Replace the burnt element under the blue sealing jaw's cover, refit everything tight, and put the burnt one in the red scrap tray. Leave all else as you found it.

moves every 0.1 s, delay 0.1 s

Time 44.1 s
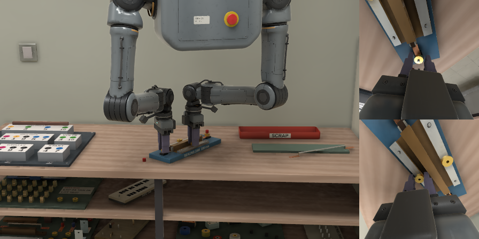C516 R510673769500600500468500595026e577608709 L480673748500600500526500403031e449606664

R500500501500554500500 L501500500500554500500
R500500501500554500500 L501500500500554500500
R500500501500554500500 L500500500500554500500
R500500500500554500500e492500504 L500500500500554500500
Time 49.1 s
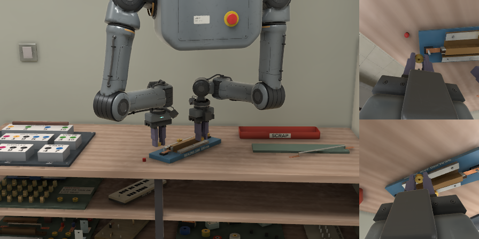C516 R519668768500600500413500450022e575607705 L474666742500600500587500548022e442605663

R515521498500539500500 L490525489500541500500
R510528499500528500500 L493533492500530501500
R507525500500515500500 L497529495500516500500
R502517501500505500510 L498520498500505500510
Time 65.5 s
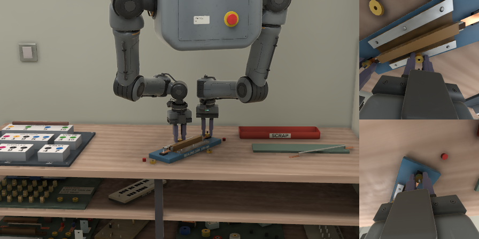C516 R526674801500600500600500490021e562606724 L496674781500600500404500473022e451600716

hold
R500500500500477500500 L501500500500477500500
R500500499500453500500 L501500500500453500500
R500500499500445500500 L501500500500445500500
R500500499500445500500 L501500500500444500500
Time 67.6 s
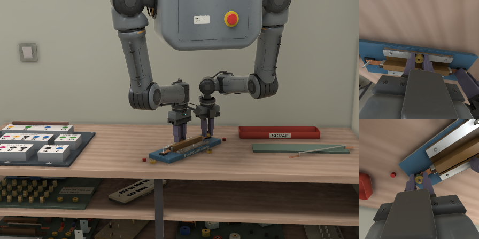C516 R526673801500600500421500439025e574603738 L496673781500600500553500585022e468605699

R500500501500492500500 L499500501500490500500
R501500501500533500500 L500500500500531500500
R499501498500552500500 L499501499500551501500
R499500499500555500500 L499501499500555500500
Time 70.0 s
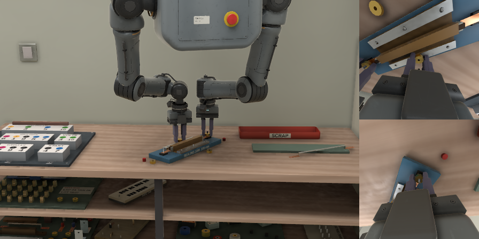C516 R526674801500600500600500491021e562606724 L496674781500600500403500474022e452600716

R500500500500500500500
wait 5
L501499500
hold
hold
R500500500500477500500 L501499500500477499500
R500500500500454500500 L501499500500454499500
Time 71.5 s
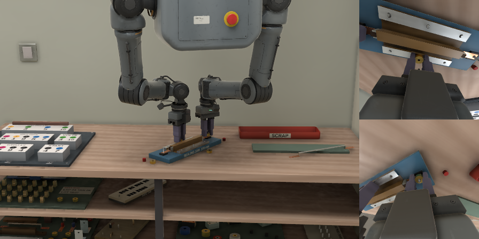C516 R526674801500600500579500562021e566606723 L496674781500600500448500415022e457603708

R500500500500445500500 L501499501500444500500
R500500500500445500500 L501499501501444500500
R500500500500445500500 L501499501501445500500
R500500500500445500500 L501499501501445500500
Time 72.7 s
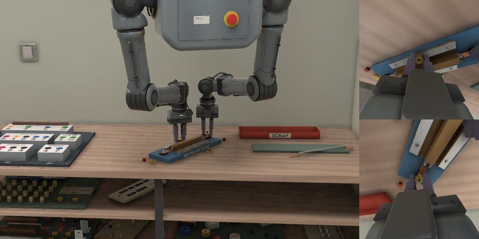C516 R526673801500600500400500497021e572605731 L496674781500600500593500538022e465606698

R500500500500445500500 L501499501500444501505
R500500500500453500500 L501499501500452501500
R500500500500492500500e501500502 L500499500500491501500
R500500501500533500500 L498501499500533501500
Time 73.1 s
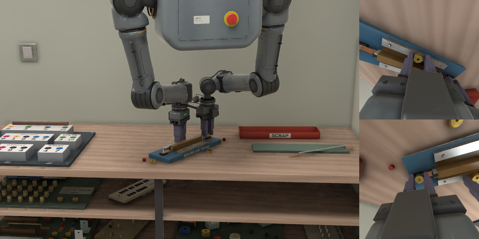C516 R526673801500600500432500426032e575602740 L496673781500600500537500593029e469605699

R498501498500552501500 L498501499500551500500
R499499501501555500500 L499500500500555500500
R501499501500555500500 L500500501500555500500
R501500500500555500500 L500500500500554500500
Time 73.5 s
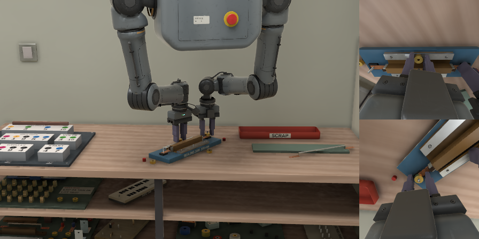C516 R525673801500600500402500481032e572605733 L496673781500600500585500553027e465606698

R500500500500554500500 L500499500500554500500
R500500500500554500500 L500500500500554500500
R500500500500554500500 L500500500500554500500
R500500500500554499500 L500500500499554500500
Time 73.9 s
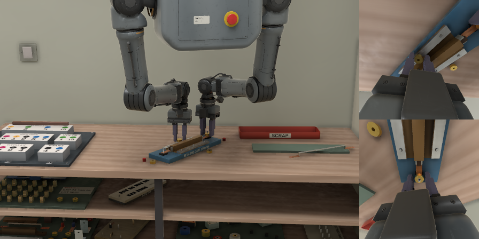C516 R526673801499600500420500560032e570606726 L496673781499600501596501473027e462606698

R500500500500554499500 L500500500499554500500
R500500501501554500500 L500500500500555500500
R500500500500554500500 L500500500500554500500
R500500499500554500500 L500500500500554500500
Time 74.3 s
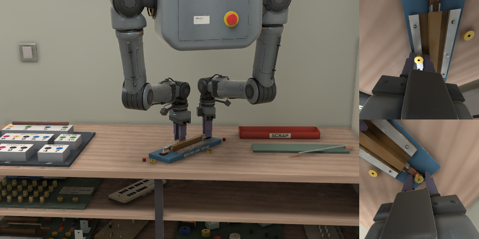C516 R526673801500600500491500600032e570607723 L496673781500600501544501410027e460605700

R500500500500554500500 L500500501500554499500
R500500500500554500500 L500500500499554500500
R500500500500554500500 L500500500499554500500
R500500501500554500500e489498504 L500500500500554500500
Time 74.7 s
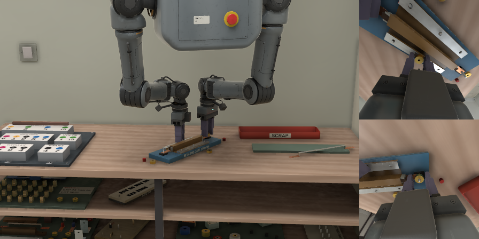C516 R526673801500600500567500574032e567607722 L496673781500600500464500407027e457604706

R500500501500554500500 L500500500500554500500
R499500500500550500468 L499500500499550500473
R500500500500533499500 L500500500499533500500
R501500500500514499500 L501500500500514500500
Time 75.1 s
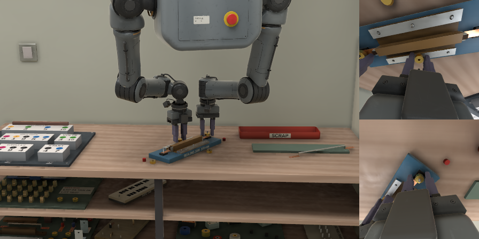C516 R525673801499600500600501503032e563606723 L496673781500600500408500461027e453600715

R501500500499504500500 L501500499500504499500
hold
R500500500
hold
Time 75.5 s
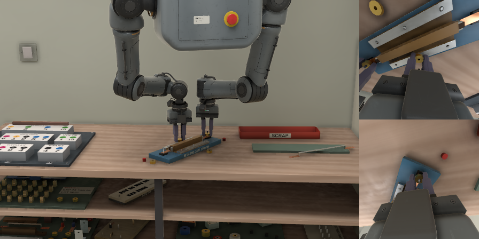C516 R526673801500600500600500490021e562606724 L496673781500600500403500474020e451600717

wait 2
R500500500500477500500 L501500499500476499500e509506487
R500500500500453500500 L501500500500453499500
R500500500500445500500 L502500500500445499500
R500500500500445500500 L502500500500444499500
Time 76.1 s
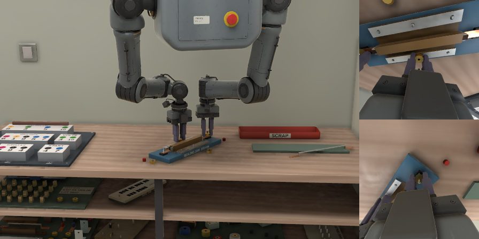C516 R526673801500600500597500525021e564606723 L495673781500600500418500443020e454602712

R500500500500445500500 L502500500500444499500
R500500500500445500500 L502500500500444499500
R501500500500445500500 L502500500500444499500
R501500500500445500500 L502500500500444500500
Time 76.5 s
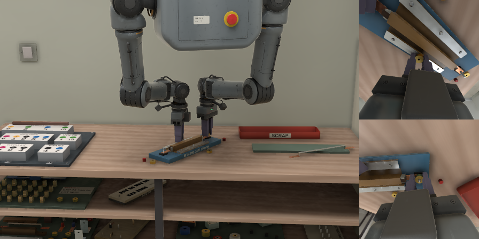C516 R525673801500600500547500588021e568607723 L495673781500600500487500401020e458604704

R501500500500446500500 L502500501501444500500
R501500500500446500500 L502500501501444500500
R501500500500445500500 L502500501501444499500
R501500500500445500500 L502500502501444500500
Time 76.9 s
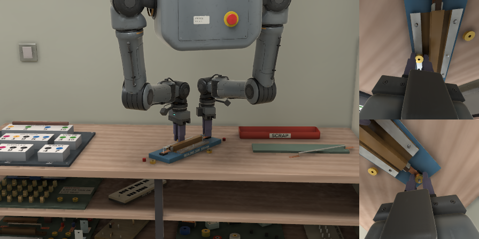C516 R525673801500600500466500594021e570607724 L495673781499600500565500424020e460606699

R501500500500445500500 L502500502501444500500
R501500501500445500500 L502500502501444500500
R500500501500446500500e503498510 L501500502501444500500
R500500501500445500500 L501500502501443500500
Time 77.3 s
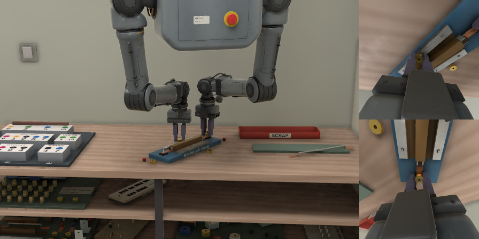C516 R526673801500600500407500537021e571606728 L496673781500600499600500496020e463606698

R500500501500445500500 L501500502501443501500
R500500501500446500511 L501500502501444501510
R500500501500445500500 L500500502501444501506
R500500500500453500500 L500500501500452501500
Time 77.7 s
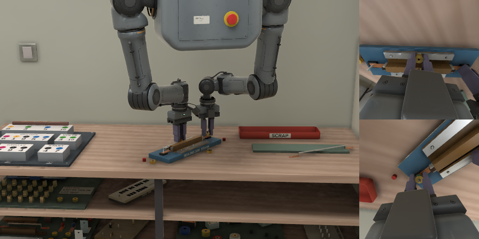C516 R526673801500600500410500457021e573604735 L496673781500600499569500572020e466605698

R500500500500491500500 L500500501500490501500
R499500501500532500500e494505484 L500500501500531501500
R499500500500552500500 L499501500500551501500
R499500499500555500500 L499500500500554500500
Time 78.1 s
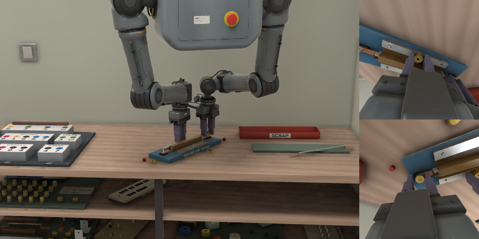C516 R526673801500600500418500443032e574603737 L496673781500600500557501582027e467605699

R500499501501555500500 L500500500500554500500
R501500501501555500500 L500500500500554500500
R500500500500555500500 L500500500500554499500
R500500500500554500500 L499500500500554499500
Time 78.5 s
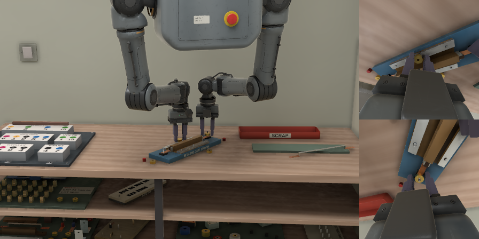C516 R526673801500600500403500523032e571605729 L496673781499600500599501514026e463606698

R500500500500554500500 L500500500500554500500
R500500500500554500500 L500500500500554500500
R500500500500554500500 L500500500500554500500
R500500500500554499500 L500500500500554500500
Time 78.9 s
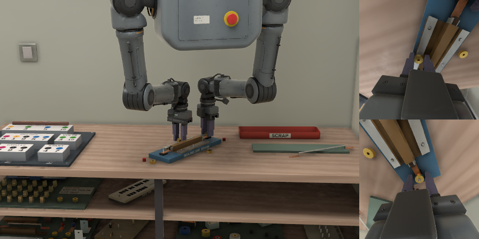C516 R526673801500600500460500592032e570606723 L496673781500600501570500429026e460605699

R500500500500554499500 L500500501500554500500
R500500501500554500500 L500500501500554500500
R500500500500554500500 L500500500499554500500
R500500500500554500500 L500500500499554500500
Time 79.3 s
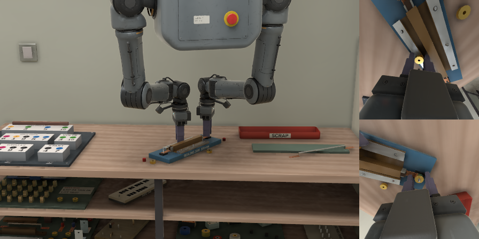C516 R526673801500600500531500595032e568606722 L496673781500600501505501400026e458605703

R500500500500554500500 L500500500500555500500
R500500500500554500500 L500500500500555500500
R499500500500555499500 L500500500500554500500e492494519
R500500501500551499468e488498506 L500500500500550500473
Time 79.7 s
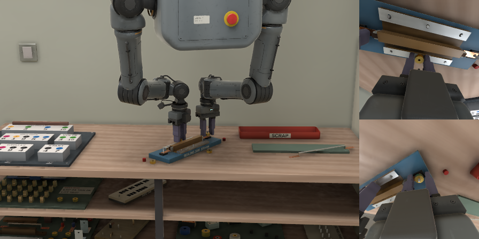C516 R526673801499600500591501542032e566606722 L496673781500600500429500429026e455602711

R500500501500533500500 L500500499499533500500
R500500500500514500500 L499499500499514500500
hold
hold
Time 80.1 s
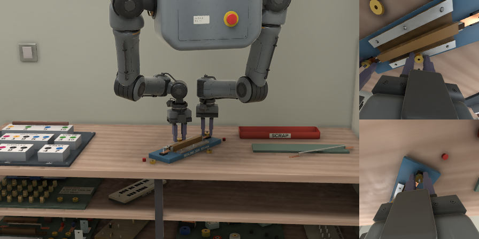C516 R525673801500600500600500490021e562606724 L495673781500600500404500473021e452600716

hold
hold
R501500499500500500500
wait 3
R501500499500477500500 L502500500500477499500
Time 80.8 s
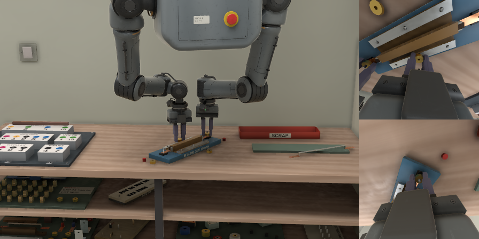C516 R525673801500600500600500490021e562606724 L495673781500600500404500473020e452600716

R500500499500454500500 L502500500500454499500
R501500499500445500500 L502500500500445500500
R501500499500444499500 L502500500501444500500
R501500499500444499500 L502500500501444500500
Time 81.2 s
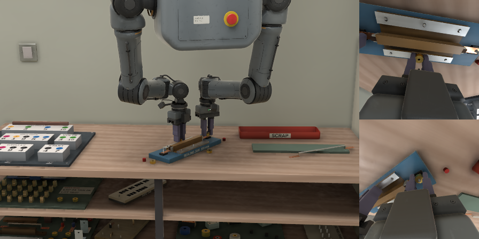C516 R525673801500600500585500553021e565606723 L495673781500600500439500420020e456602710

R501500499500444500500 L502500500500444499500
R501500499500444500500 L502500500500444499500
R501500500500444500500 L502500501500445500500
R501500500501444500500 L502500501501445500500
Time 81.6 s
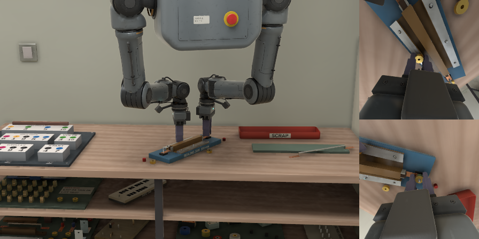C516 R525673801500600500518500598021e568606722 L495673781500600500518500402020e459605703

R501500500501445500500 L501500501501444499500
R501500500501445500500 L501500501501443499500
R501500500501445500500 L501500501501444500500
R500500500501445500500 L501500501501444500500
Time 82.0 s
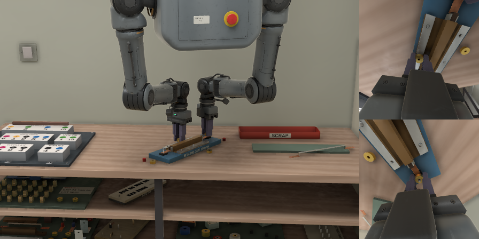C516 R525673801500600500439500579021e570606725 L495673781500600500585500448020e461606699

R500500500501444500500e503499509 L501500501501444500500
R500500500501445500500 L501500501501445500500
R500500500500445500500 L500500501501444500500
R500500500500445500500 L500500501501444500500
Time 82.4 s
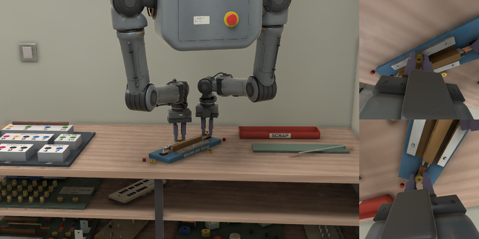C516 R525673801500600500400500507021e571606729 L496673781500600500596500528020e463606697

R500500500501445500511 L500500501500444501510
R499500500500446500500e508494519 L500500501500444501506
R499500500500453500500 L499500501500452501500
R499500500500491501500 L499500501500490500500
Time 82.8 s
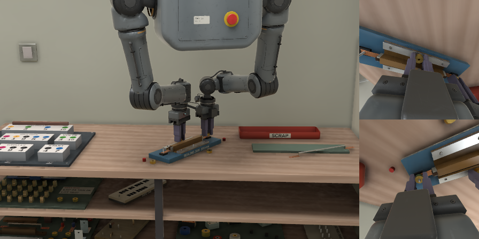C516 R525673801500600500427500432028e574603737 L496673781500600499545500589020e467605699

R501499502500533500500 L499500501500531500500
R499501499500552500500 L498501499500551501500
R499501499500555500500 L499500500501555501500
R500499501500555500500 L501500500500555500500
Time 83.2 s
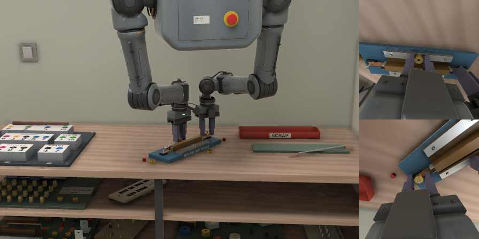C516 R525673801500600500404500471032e573604735 L495673781499600500579501561026e466605698

R501499501500555500500 L500500500500554500500
R500500500501554500500 L499500500500553500500
R500500500501554499500 L500500499499554500500
R500500500500554500500 L501500500499554500500
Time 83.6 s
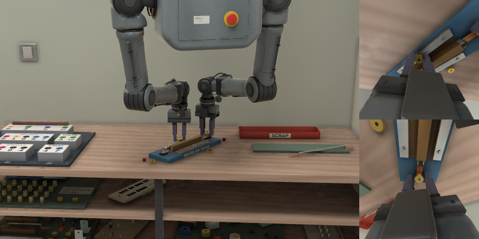C516 R525673801500600500414500552032e571606728 L495673781499600500599501483026e462606698

R500500501500554500500 L500500501500554499500
R500501499500554500500 L499500500500554499500
R499500500500554500500 L500500500500554500500
R500500501500554500500 L501500501500555500500
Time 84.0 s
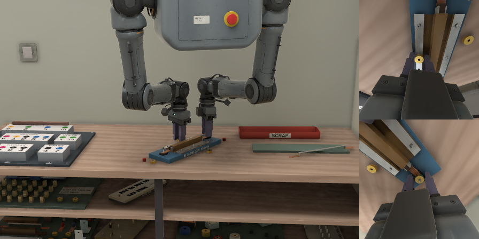C516 R525673801500600500480500598032e570606724 L495673781500600500554500416026e460606699

R500500501500554500500 L500500501500555500500
R501500500500554500500 L500500499500554500500
R500500499500554500500 L500500499500554500500
R500500500500554499500 L500500500499554500500
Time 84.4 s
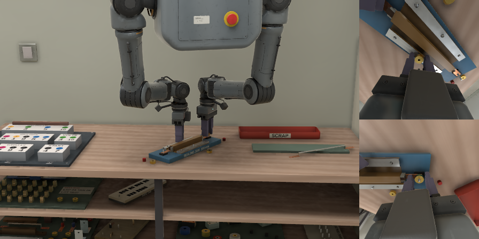C516 R525673801499600500559500581032e568607722 L496673781500600501474501403026e458604704

R500500500500554499500e489498504 L500500501499554500500
R500499501500554500500 L501500501500554500500e491493519
R499500500500551500469 L499500499500551500473
R500500500500533500500 L500500499499533500500
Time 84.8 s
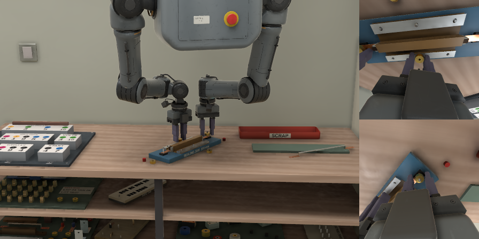C516 R525673801500600500599500512032e564606723 L496673781500600500412500453026e454602712

R501500500500514500500 L500500500499513500500
L501500500500503500500
hold
R500500500500500500500 L500500500500500499500
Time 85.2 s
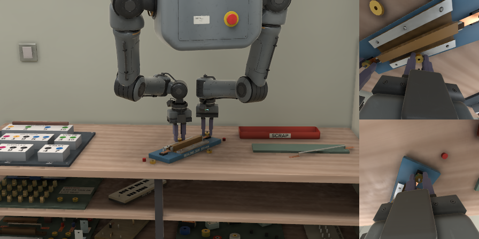C516 R525673801500600500600500490021e562605724 L496673781500600500404500473020e452600716

hold
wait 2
R500500500500477500500 L501500500500477500500
R500500500500453500500 L501500500500453500500
R500500500500445500500 L501500500500445499500
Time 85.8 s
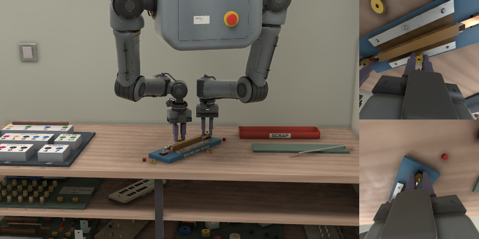C516 R525673801500600500600500504020e563606724 L495673781500600500408500461020e453601715

R500500500500445500500 L501500500500445499500
R500500500500445500500 L501500500500444500500
R500500500500446499500 L501500500500444500500
R500500500501445500500 L501500500500444500500
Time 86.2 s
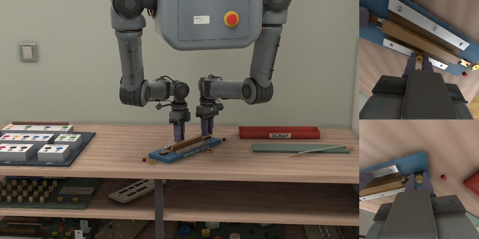C516 R525673801500600500564500577020e567606722 L495673781500600500467500406020e458604706

R500500500500445500500 L501500501501444500500
R500500500500445500500 L501500501501444500500
R500500500501445500500 L501500501500444500500
R500500500501446500500 L501500501501445500500
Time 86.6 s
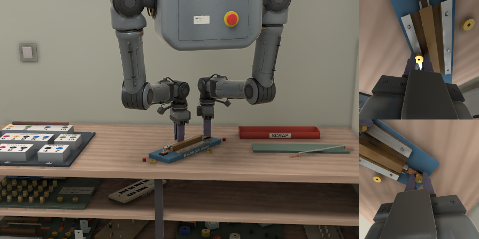C516 R525673801500600500486500599020e569607723 L495673781500600500548500412020e460605700

R500500500501446500500 L501500501501444500500
R500500500501445500500 L501500501500444500500
R500500500501445500500 L501500501501444500500
R500500500500445500500 L500500501501444500500
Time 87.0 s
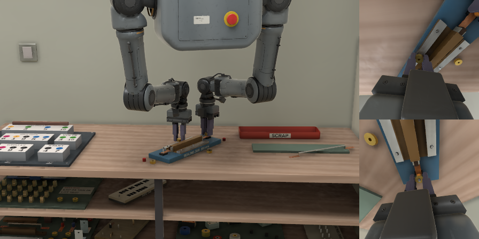C516 R525673801500600500417500556020e570606727 L495673781500600500597500476020e462606698

R500500500500445500500 L500500501500444500500
R500500500501445500500e505497514 L500500501500444500500
R500500500500446500511 L500500501500445500510
R500500500500445500500 L500500501500444500506
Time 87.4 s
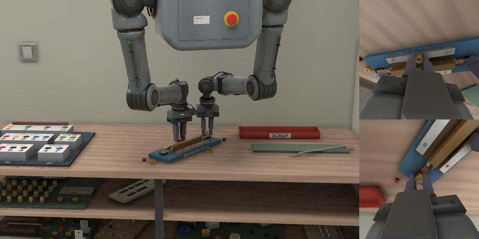C516 R525673801500600500403500476020e572605733 L496673781500600500583500556020e465606698

R500500500500453500500 L500500501500451501500
R500500500500491500500 L500500501500490500500
R500500500501533501500 L500500500500532500500
R499501498500552501500e493507475 L498501499500551500500
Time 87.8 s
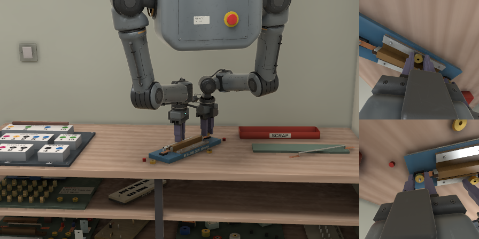C516 R526673802500600500429500429032e574603740 L496673781500600500541500591026e468605699

R499500500500555500500 L499500500500555500500
R500500501500555500500 L500500500500555500500
R501500501500555500500 L500500500500554500500
R500500500500554499500 L500500500500554500500
